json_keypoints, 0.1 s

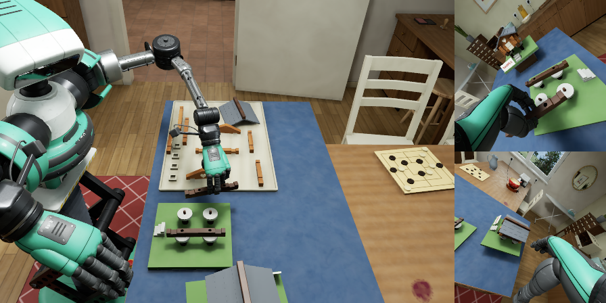R 378 -461 401, 0 0 -100, 100 0 0, 96, tips 15 -12 123, 21 106 124, 4 106 125, -13 107 122, -28 104 102. L 494 17 119, 3 -1 -100, -39 92 -2, 11, tips 15 -34 124, 24 -60 125, 6 -60 125, -10 -42 56, -22 -41 52. Base. Camera 621 -741 915, -8 76 -64, 99 13 3
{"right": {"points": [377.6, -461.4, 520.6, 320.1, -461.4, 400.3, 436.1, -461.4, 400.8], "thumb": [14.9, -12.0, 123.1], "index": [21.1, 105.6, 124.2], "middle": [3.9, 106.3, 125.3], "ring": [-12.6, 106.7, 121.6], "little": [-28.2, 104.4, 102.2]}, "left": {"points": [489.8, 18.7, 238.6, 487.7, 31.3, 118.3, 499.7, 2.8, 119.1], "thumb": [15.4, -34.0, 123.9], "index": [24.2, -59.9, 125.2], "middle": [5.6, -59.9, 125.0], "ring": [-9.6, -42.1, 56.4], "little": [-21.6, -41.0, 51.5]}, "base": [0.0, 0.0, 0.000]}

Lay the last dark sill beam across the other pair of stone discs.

{"right": {"points": [377.4, -461.4, 520.5, 320.0, -461.4, 400.2, 436.0, -461.3, 400.8]}, "left": {"points": [465.3, -24.3, 232.9, 467.0, -18.0, 112.7, 471.3, -37.5, 113.4], "thumb": [17.0, -49.5, 119.0], "index": [22.7, -51.4, 122.5], "middle": [5.3, -51.7, 121.3], "ring": [-9.7, -42.2, 56.1], "little": [-21.3, -41.1, 51.6]}, "base": [0.1, -0.2, 0.000]}
